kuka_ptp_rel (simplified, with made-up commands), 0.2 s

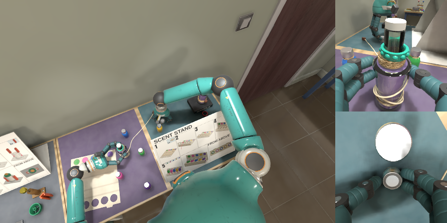R joints 114 49 -103 90 103 -65 16, 529 -116 28, 0 0 -100, 72 70 0, 28, tips 0 -23 146, 12 22 147, -12 22 147. L joints 37 54 -14 92 -52 70 -167, 477 172 84, 4 -97 -25, -100 -4 1, 47, tips 0 32 146, 12 -33 147, -12 -31 147. Torso joints 435. Base. Camera 81 98 1022, 42 -24 -87, -54 -84 -3

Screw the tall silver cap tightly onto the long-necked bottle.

R: GRIP(10.1)
R: SET_thumb({thumb_x 0.0, thumb_y 3.0, thumb_z 0.0})
R: SET_index({index_x 0.0, index_y -2.8, index_z 0.0})
R: SET_middle({middle_x 0.0, middle_y -2.9, middle_z 0.0})
L: GRIP(31.8)
L: SET_index({index_x 0.0, index_y 1.4, index_z -0.3})
L: SET_middle({middle_x 0.0, middle_y 1.4, middle_z 0.0})
